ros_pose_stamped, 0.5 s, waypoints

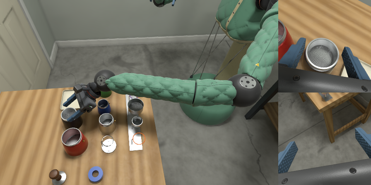R 592 -5 278, 37 70 -61, 89 -45 3, 110. L 1101 497 91, 81 22 -55, 26 -96 1, 70. Camera 903 950 757, -13 -60 -79, -98 18 3
right_pose: {position: {x: 0.5920, y: -0.0047, z: 0.2778}, orientation: {x: -0.761, y: -0.478, z: -0.382, w: 0.217}}
right_gripper: {position: 0.1100}
left_pose: {position: {x: 1.1010, y: 0.4971, z: 0.0915}, orientation: {x: -0.871, y: -0.119, z: -0.473, w: 0.059}}
left_gripper: {position: 0.0698}

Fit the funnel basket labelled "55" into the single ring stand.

right_pose: {position: {x: 0.5920, y: -0.0043, z: 0.2778}, orientation: {x: -0.761, y: -0.477, z: -0.382, w: 0.217}}
left_pose: {position: {x: 1.0465, y: 0.4765, z: 0.1215}, orientation: {x: -0.871, y: -0.120, z: -0.472, w: 0.061}}
left_gripper: {position: 0.0648}
